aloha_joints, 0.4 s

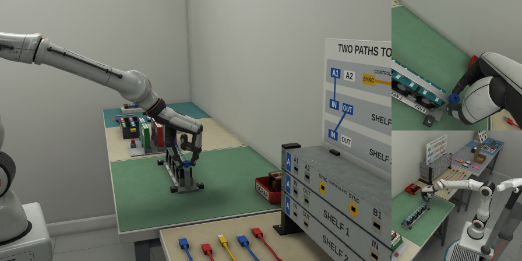R joints 11 -1 117 -8 29 -6, 618 -88 102, 4 0 -100, 98 -21 4, 8, tips 21 45 177, 22 86 178, 9 63 91, -14 58 81, -31 58 73. Torso joints 407. Base. Camera 120 -1239 530, 41 88 -25, 90 -43 -4
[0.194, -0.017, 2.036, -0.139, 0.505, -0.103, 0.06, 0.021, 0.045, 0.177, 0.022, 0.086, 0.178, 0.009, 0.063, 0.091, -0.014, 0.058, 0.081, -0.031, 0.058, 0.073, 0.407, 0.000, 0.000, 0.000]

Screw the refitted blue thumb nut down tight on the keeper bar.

[0.194, -0.018, 2.036, -0.139, 0.505, -0.102, 0.06, 0.021, 0.043, 0.176, 0.022, 0.088, 0.178, 0.009, 0.064, 0.092, -0.015, 0.060, 0.082, -0.031, 0.059, 0.073, 0.407, 0.000, 0.000, 0.000]
